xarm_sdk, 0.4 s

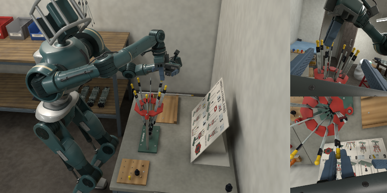R 521 66 369, 18 -15 -97, -18 97 -18, 10. L 501 161 344, -14 -96 23, -99 15 1, 100. Base. Camera 828 -1162 1149, -25 78 -58, 95 30 -2
right.set_servo_cartesian([521.3, 65.9, 369.2, -169.6, 8.4, -167.7])
right.set_gripper_position(78)
left.set_servo_cartesian([501.1, 160.7, 344.4, 3.0, -76.7, 78.6])
left.set_gripper_position(773)
base.move(0.0, 0.0, 0.0)

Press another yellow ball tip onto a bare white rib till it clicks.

right.set_servo_cartesian([520.3, 64.2, 359.4, -169.6, 8.2, -167.7])
right.set_gripper_position(1)
left.set_servo_cartesian([501.2, 160.6, 344.2, 3.0, -76.7, 78.5])
base.move(-0.1, 0.0, 0.0)
